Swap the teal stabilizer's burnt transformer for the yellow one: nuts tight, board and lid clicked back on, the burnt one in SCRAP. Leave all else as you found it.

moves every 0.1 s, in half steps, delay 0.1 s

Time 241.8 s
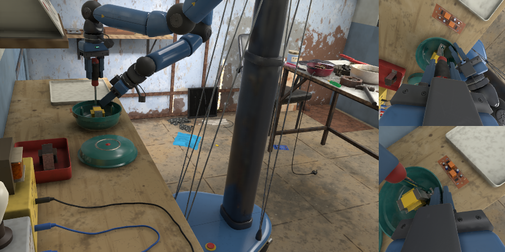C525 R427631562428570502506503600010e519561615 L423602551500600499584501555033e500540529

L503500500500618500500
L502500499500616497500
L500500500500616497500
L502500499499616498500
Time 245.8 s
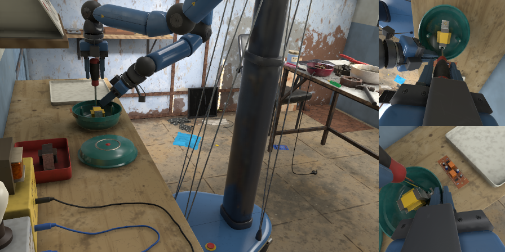C525 R426631562428570502506503600010e519561615 L423601551500600500409500459040e500540529

L500500500500390500460
L500500500500432500500
hold
hold
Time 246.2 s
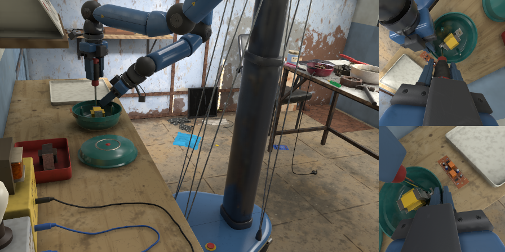C525 R426631562428570502506503600010e519561615 L423602552500600500451500413040e500540529

L500498497500500500500
hold
hold
L500500500
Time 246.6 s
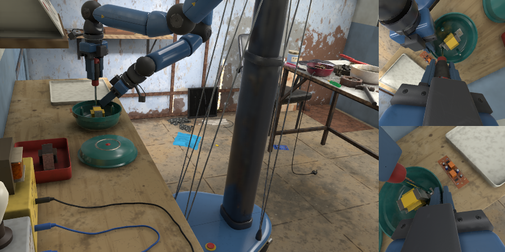C525 R426631562429570502506503600010e519561615 L423602551500600501451501413033e500540528

hold
hold
hold
L500498500500550500500
L500498500500600500500
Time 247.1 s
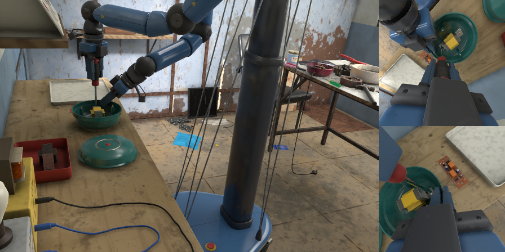C525 R426631562428570502506503600010e519561615 L423602552500600500451500413033e500540528

L500498500500614500500
L500498500500616500500
L500498500500618500500
L499498498500618500500
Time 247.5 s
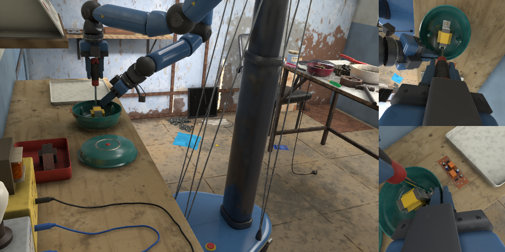C525 R426631562428570502506503600010e519561615 L423602552501600500403501476033e499540529

L499498498501616502500
L500498500501616502500
L500498500500618500500
L500500500500618500500
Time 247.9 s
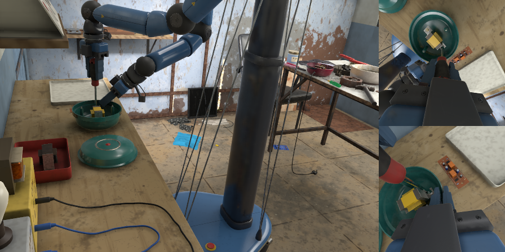C525 R426631562428570502506503600010e519561615 L423602551500600500421501561033e500540529

L500500500502616499500
L500500500502616499500
L500498500502616499500
L500498500502618499500
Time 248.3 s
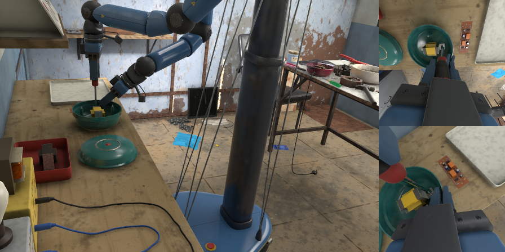C525 R426631562428570502506503600010e519561615 L423602551500600499498501600033e499540529

L501498502502618499500
L501500502502616499500
L501500502502618499500
L500498500502618499500
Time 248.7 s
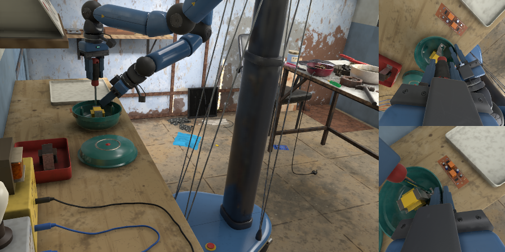C525 R427631562429570502506503600010e519561615 L423602551500600499576501564033e500540529

L500498500502620499500
L500500500502616499500
L501500502500588500500
L501500502500560500500
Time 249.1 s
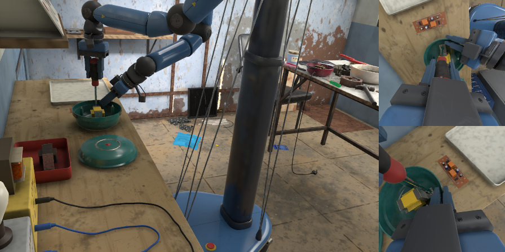C525 R427631562429570503507503600010e519561615 L423602551500600500599501484033e500540528

R500500500500500500500 L500500500500496500500
hold
hold
hold
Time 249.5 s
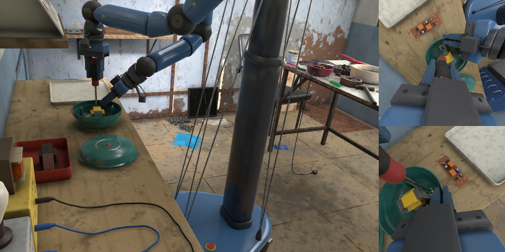C525 R427631562428570503507504600010e519561615 L423602551499600500596501473033e500540528

hold
L500498500
L500496500500502500500
L500490500
L500484500
L500488500
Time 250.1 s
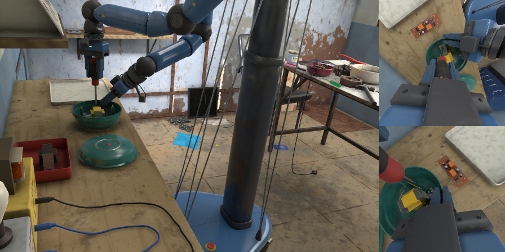C525 R427631562428570502507504600010e519561615 L423601551499600500596501472033e500540528

L500494500
hold
hold
R500500500502500499516 L507466502499452506500
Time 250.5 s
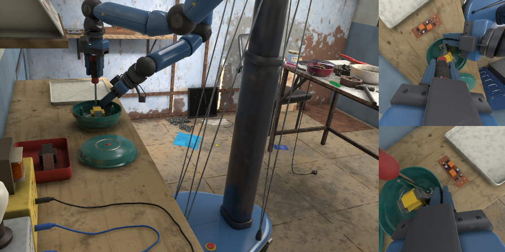C525 R427631562428570502507504600010e519561615 L423599551499600500596501472033e500540528

L512434503499410508500
L512430503499434508500
R503494500 L508442504
R514472502503502500500 L501466502
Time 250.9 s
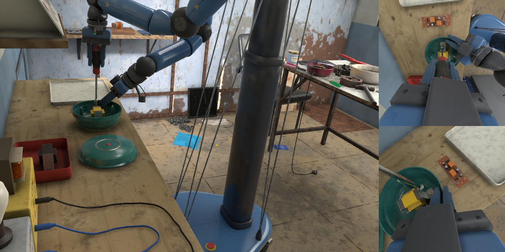C525 R427631562428570502507504600017e519561615 L425588552494600498599506515033e503543529

R523450507502500499524 L500490500503500500500
R521448517502478499500 L513510497523498507500
R514456525500454500500 L525516496543498513500
R512462526500450500500 L526514495544498514500
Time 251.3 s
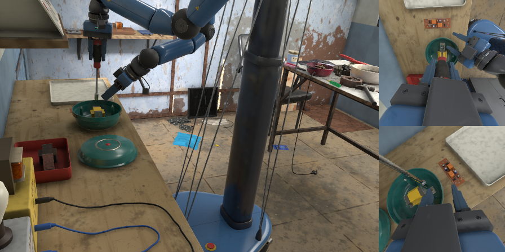C525 R430622563429570498501503600050e525561621 L426585552492600505598507517033e506545527

R508468524501458502500 L520512497536496510500
R504474522501462502500 L513512500532494508500
R502478522500462500500 L508510501531492507500
R503478523500462500500 L504510505526492505500
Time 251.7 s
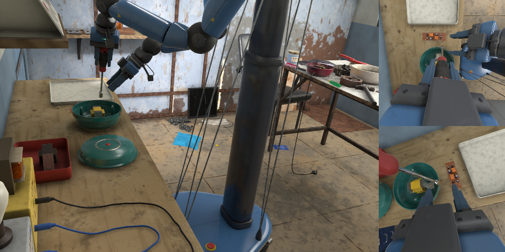C525 R433615569434571475468503595050e538558625 L431588551483593534597510523033e517552518

R506476524501462502500 L501510507522494503500
R507474522500460503500 L500510510521494501500
R507472522500456500500 L499510511523492500500
R507466522500444500500 L497514515530490500500
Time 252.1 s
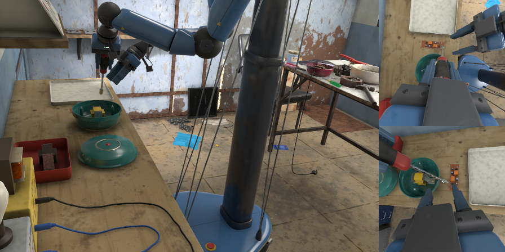C525 R433610574444570457442503581050e544557619 L431591553478584550595507530033e522555515

R505460519500432500500 L495516516533488500500
R496458508500424503500 L495510509520492500500
R489460493500420500500
R482462473502418499500
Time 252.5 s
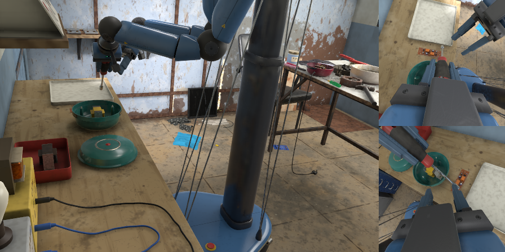C525 R434601578470570435411503545050e532560611 L430594556475573564593500537033e525556514

R475462458502416499500 L501498502500500500500
R471464449502414499500
R472466454500426500500
R484480472500460500500 L500500497
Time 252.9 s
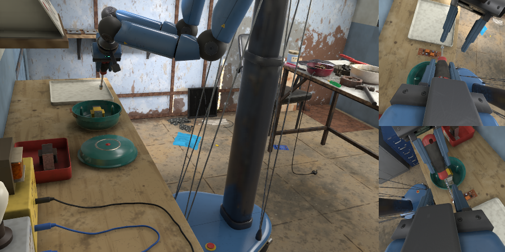C525 R429593570515570430402503482050e500560612 L430593556475573563593500537033e525556514

R495494491500488500500
R503498500
hold
hold
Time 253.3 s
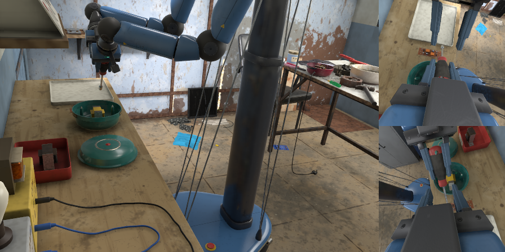C525 R427591567527570434407503464050e490558610 L430594556475573564593500537033e525556514

hold
R498502497 L498500501
hold
hold
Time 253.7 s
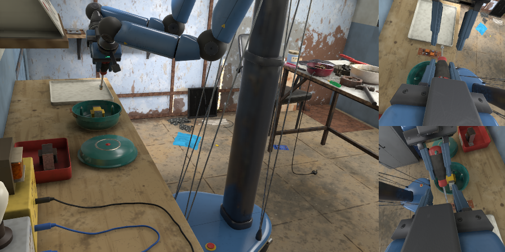C525 R427591567527570434406503465050e490558610 L430594556475573564593500537033e525556514

hold
R512520476
R519540453
R517540454
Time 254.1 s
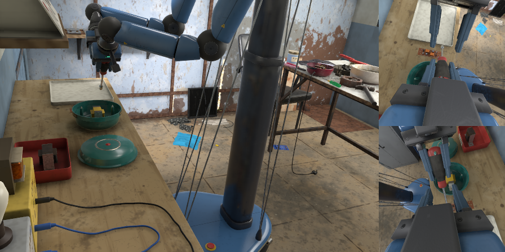C525 R427593565527570434406503465050e491558610 L430594556475573563593500537033e525556514

R510528470
R506514485
R502504496
hold
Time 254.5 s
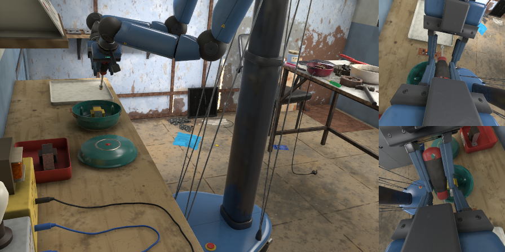C525 R430599557527570434407503465050e493558608 L430594556475573564593500537033e525556514

R501498502500500500460
R501498502500500500460
R500500500500500500460
hold
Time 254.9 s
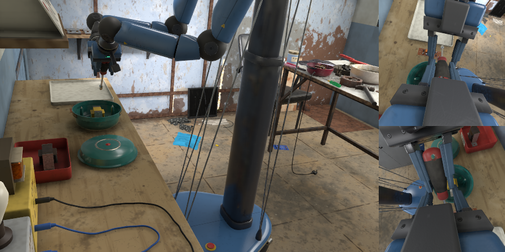C525 R430599557527570434407503465050e493558608 L430594556475573563593500537033e525556514

R500500500500500500460
hold
hold
hold
hold
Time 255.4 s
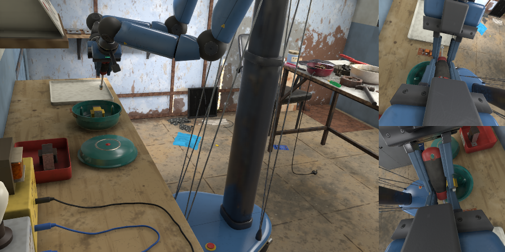C525 R430599557527570434406503465027e493558608 L430594556475573564593500537033e525556514

hold
hold
hold
R503498500
hold
hold
L500500500500500500527
R502498499
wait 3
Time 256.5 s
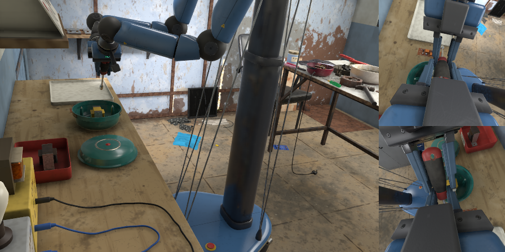C525 R430599557527570434406503465027e493558608 L430593556475573564593500537047e525556514

hold
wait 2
L502496496
L508476478
L517454459
